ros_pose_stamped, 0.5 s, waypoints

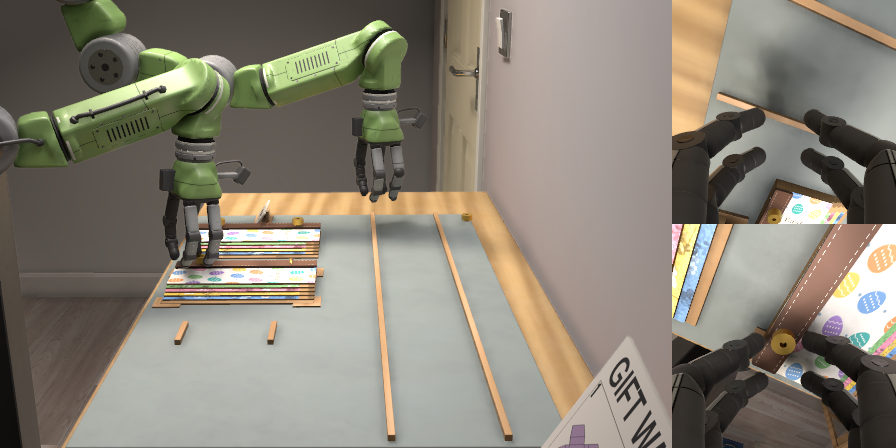R 348 -42 851, -8 -7 -99, 67 -74 0, 29, tips 19 -22 147, 18 22 147, -18 22 146, -18 -22 147. L 598 252 884, 0 0 -100, 50 -87 0, 30, tips 18 23 147, 18 -23 147, -18 -23 147, -18 23 146. Base. Camera 814 -1230 1289, -19 94 -30, 98 19 -1
right_pose: {position: {x: 0.3485, y: -0.0417, z: 0.8508}, orientation: {x: 0.931, y: 0.361, z: -0.048, w: 0.019}}
right_gripper: {position: 0.0286}
right_thumb: {thumb_x: 0.0188, thumb_y: -0.0224, thumb_z: 0.1468}
right_index: {index_x: 0.0184, index_y: 0.0222, index_z: 0.1472}
right_middle: {middle_x: -0.0184, middle_y: 0.0218, middle_z: 0.1463}
right_ring: {ring_x: -0.0184, ring_y: -0.0218, ring_z: 0.1468}
left_pose: {position: {x: 0.5980, y: 0.2520, z: 0.8844}, orientation: {x: -0.966, y: -0.260, z: 0.002, w: 0.000}}
left_gripper: {position: 0.0299}
left_thumb: {thumb_x: 0.0184, thumb_y: 0.0229, thumb_z: 0.1465}
left_index: {index_x: 0.0184, index_y: -0.0229, index_z: 0.1466}
left_middle: {middle_x: -0.0184, middle_y: -0.0230, middle_z: 0.1465}
left_ring: {ring_x: -0.0184, ring_y: 0.0228, ring_z: 0.1464}
base: {forward: 0.0000, left: 0.0000, turn_left: 0.000}

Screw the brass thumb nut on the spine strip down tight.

right_pose: {position: {x: 0.3475, y: -0.0419, z: 0.8507}, orientation: {x: 0.939, y: 0.340, z: -0.050, w: 0.018}}
right_gripper: {position: 0.0017}
right_thumb: {thumb_x: 0.0188, thumb_y: -0.0161, thumb_z: 0.1461}
right_index: {index_x: 0.0184, index_y: 0.0116, index_z: 0.1470}
right_middle: {middle_x: -0.0184, middle_y: 0.0112, middle_z: 0.1473}
right_ring: {ring_x: -0.0184, ring_y: -0.0112, ring_z: 0.1469}
left_pose: {position: {x: 0.5978, y: 0.2518, z: 0.8844}, orientation: {x: -0.966, y: -0.260, z: 0.002, w: 0.000}}
left_gripper: {position: 0.0300}
left_thumb: {thumb_x: 0.0184, thumb_y: 0.0232, thumb_z: 0.1466}
left_index: {index_x: 0.0184, index_y: -0.0228, index_z: 0.1466}
left_middle: {middle_x: -0.0184, middle_y: -0.0234, middle_z: 0.1466}
left_ring: {ring_x: -0.0184, ring_y: 0.0232, ring_z: 0.1465}
base: {forward: 0.0000, left: 0.0001, turn_left: 0.000}
